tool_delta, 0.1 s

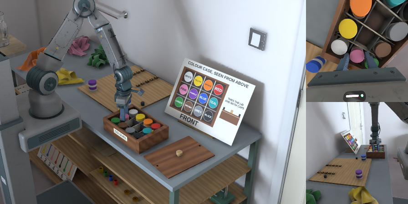R -136 1257 1908, 0 100 0, -22 0 -97, 48. Base. Camera 2108, 0 53 85, 100 0 0

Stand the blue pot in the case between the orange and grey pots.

R500500498500500500510 B500500500
